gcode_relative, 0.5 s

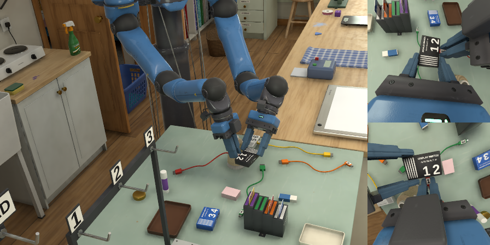R 745 19 112, 25 18 -95, 64 -76 2, 10. L 757 75 117, 43 -56 -71, -79 -61 0, 50. Base. Camera 1882 -352 916, -86 16 -49, 24 97 -9

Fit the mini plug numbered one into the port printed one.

T1 G91 G1 X-0.2 Y-0.6 Z0.3 A0.0 B0.0 C0.0 S25.1
T2 G91 G1 X0.0 Y0.0 Z0.0 A0.0 B0.0 C0.0 S39.2
